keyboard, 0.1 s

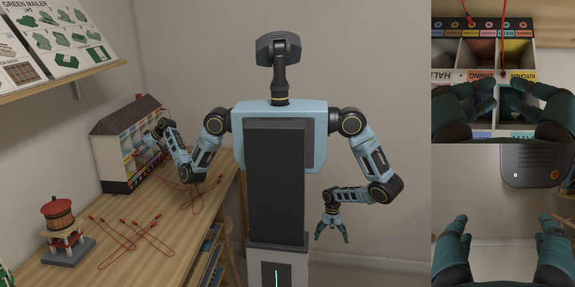R 448 1022 1326, 0 100 0, -96 0 27, 112, tips 19 -66 131, 19 66 131, -19 66 131, -19 -66 131. L -439 629 1601, -76 61 22, -28 0 -96, 18, tips 19 17 109, 19 -17 109, -19 -17 109, -19 17 109. Base. Camera 1681, -3 36 93, 100 8 0

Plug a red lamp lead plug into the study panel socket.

L> d1 r1 s1 x1
